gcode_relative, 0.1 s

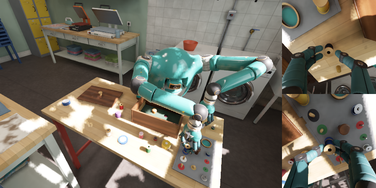R 595 -61 51, 3 1 -100, 87 49 3, 19, tips 0 -19 146, 12 17 147, -12 17 147. L 423 103 47, 2 1 -100, -91 -42 -3, 31, tips 0 25 145, 12 -24 147, -12 -24 146. Base. Camera 986 -364 679, -81 11 -58, 11 99 3

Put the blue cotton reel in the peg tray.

T1 G91 G1 X-0.1 Y0.1 Z-2.8 A0.0 B0.0 C0.0 S4.2
T2 G91 G1 X0.5 Y0.4 Z-2.3 A0.0 B0.0 C0.0 S31.0
